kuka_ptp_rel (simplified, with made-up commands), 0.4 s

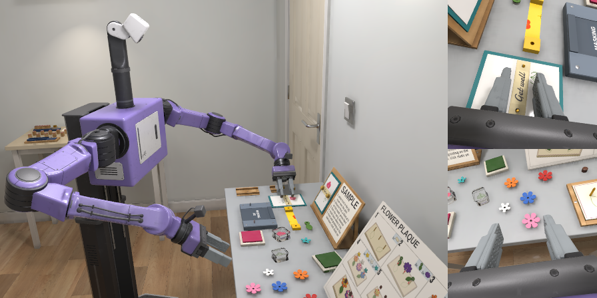R joints 86 102 70 126 46 19 24, 491 -376 122, 78 24 -58, 30 -95 0, 60. L joints 60 48 103 66 113 63 -100, 615 220 32, 21 -75 -63, -96 -28 1, 34. Torso joints 757. Base. Camera 736 -1295 750, -23 92 -32, 97 23 -5

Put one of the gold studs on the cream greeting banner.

R: PTP_REL {A1 -0.04, A2 -0.08, A3 0.03, A4 -0.12, A5 0.15, A6 -0.05, A7 -0.08}
L: PTP_REL {A1 -1.70, A2 11.48, A3 0.23, A4 16.61, A5 -1.18, A6 -17.34, A7 22.71}
